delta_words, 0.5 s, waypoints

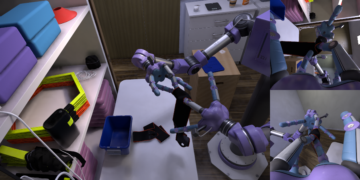R 92 588 578, 53 14 -83, -48 86 -16, 0, tips 0 -11 182, 116 0 177, 0 7 182, -116 0 177. L 142 614 525, -54 14 83, -57 -78 -24, 24, tips 0 22 179, 146 0 157, 0 -22 179, -146 0 158. Camera 1140, -10 69 71, 99 15 0

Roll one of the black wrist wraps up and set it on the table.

R right 0t500515492i500500500m500482491r500500500 L right 0 close 1t500500500i500500500m500501500r499500500
